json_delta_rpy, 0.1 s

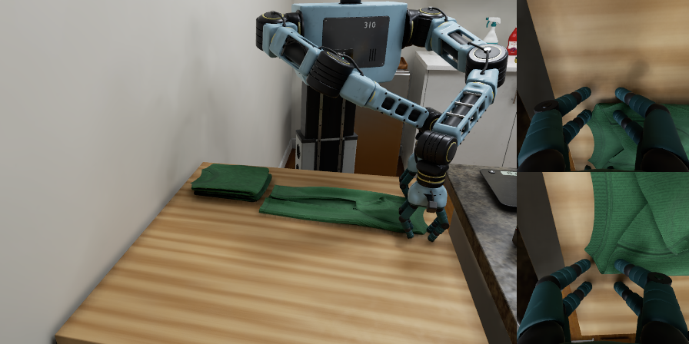R 346 140 867, 0 0 -100, -39 -92 0, 31, tips 19 -24 131, 19 23 131, -19 24 131, -19 -24 131. L 512 61 867, 0 0 -100, -40 -92 0, 32, tips 18 24 131, 19 -24 131, -19 -24 131, -19 23 131. Base. Camera 1285 -434 1425, -90 11 -43, 13 99 -2

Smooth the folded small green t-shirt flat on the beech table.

{"right": {"position": {"x": -1.1, "y": -0.5, "z": -1.0}, "grip": 0.20, "thumb": {"thumb_x": 0.0, "thumb_y": -0.9, "thumb_z": 1.0}, "index": {"index_x": 0.0, "index_y": 2.8, "index_z": 1.9}, "middle": {"middle_x": 0.0, "middle_y": 3.0, "middle_z": 2.0}, "ring": {"ring_x": 0.0, "ring_y": -2.9, "ring_z": 2.0}}, "left": {"position": {"x": 0.0, "y": -1.6, "z": -1.1}, "grip": 0.20, "thumb": {"thumb_x": 0.0, "thumb_y": 0.9, "thumb_z": 1.0}, "index": {"index_x": 0.0, "index_y": -3.0, "index_z": 1.0}, "middle": {"middle_x": 0.0, "middle_y": -3.0, "middle_z": 1.0}, "ring": {"ring_x": 0.0, "ring_y": 2.5, "ring_z": 0.9}}}
